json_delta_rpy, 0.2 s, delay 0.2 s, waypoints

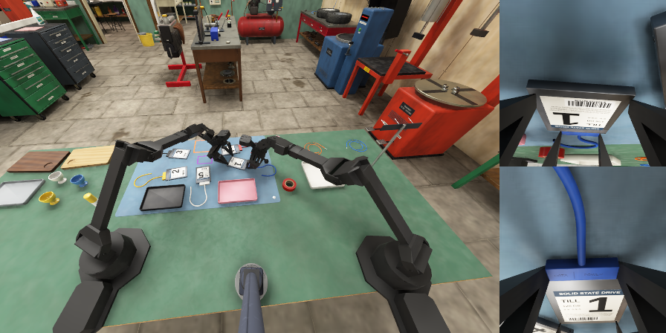R 504 24 818, 15 48 -86, -96 27 -1, 45. L 531 125 824, -18 -63 -75, 96 -27 0, 63. Camera -82 2 1466, 66 2 -75, 3 -100 0

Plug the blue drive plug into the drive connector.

{"right": {"position": {"x": 4.5, "y": -6.5, "z": 0.0}, "rotation": {"roll": -0.2, "pitch": -0.2, "yaw": 0.0}, "grip": 0.91}, "left": {"position": {"x": 0.5, "y": 0.6, "z": 0.1}, "rotation": {"roll": 0.4, "pitch": -0.2, "yaw": -0.5}}}
